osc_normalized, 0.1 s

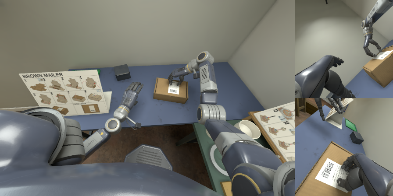R 602 -84 884, -5 0 -100, 9 100 -1, 30, tips 15 24 125, 21 69 125, 4 69 125, -12 70 122, -27 72 109. L 427 136 936, 78 -11 -61, -59 17 -79, 96, tips 15 12 123, 21 -105 124, 4 -106 125, -13 -106 121, -28 -104 102. Base. Head 12 57. Camera 101 15 1426, 53 11 -84, 20 -98 0

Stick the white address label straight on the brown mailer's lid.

[-0.038, -0.002, -0.014, 0.000, 0.000, 0.000, 0.37, 0.000, 0.000, 0.000, 0.000, 0.000, 0.000, 0.000, 0.000, 0.000, 0.000, 0.000, 0.000, 0.000, 0.000, 0.000, 0.000, 0.000, 0.000, 0.000, 0.000, 0.000, -1.00, 0.000, 0.000, 0.000, 0.000, 0.000, 0.000, 0.000, 0.000, 0.000, 0.000, 0.000, 0.000, 0.000, 0.000, 0.000, 0.000, 0.000, 0.000, 0.000, 0.000]
